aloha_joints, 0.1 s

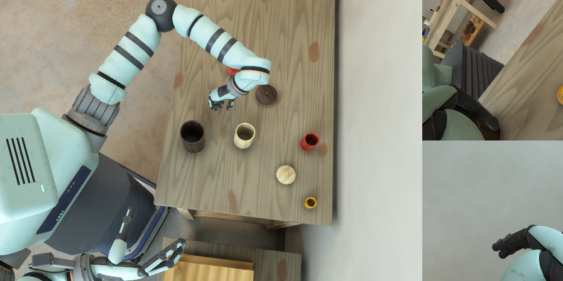R joints 118 62 -51 126 -142 61 -40, 409 61 1323, 6 100 -8, 100 -6 4, 81, tips 13 -10 103, 18 89 104, 3 90 105. L joints -19 105 28 99 -94 128 -9, 340 451 950, 18 -13 -98, 86 50 9, 16, tips 13 -19 105, 13 -59 105, 5 -37 62. Torso joints 174. Camera 503 84 1893, -14 26 -95, 88 48 0
[-0.332, 1.831, 0.484, 1.721, -1.637, 2.238, -0.152, 0.20, 0.013, -0.019, 0.105, 0.013, -0.059, 0.105, 0.005, -0.037, 0.062, 2.061, 1.085, -0.884, 2.191, -2.475, 1.070, -0.703, 1.00, 0.013, -0.010, 0.103, 0.018, 0.089, 0.104, 0.003, 0.090, 0.105, 0.174]

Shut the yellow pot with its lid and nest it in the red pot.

[-0.383, 1.801, 0.518, 1.687, -1.657, 2.257, -0.055, 0.20, 0.013, -0.019, 0.105, 0.013, -0.060, 0.105, 0.005, -0.037, 0.063, 2.056, 1.085, -0.885, 2.194, -2.480, 1.069, -0.700, 1.00, 0.013, -0.010, 0.103, 0.018, 0.089, 0.104, 0.003, 0.090, 0.105, 0.175]
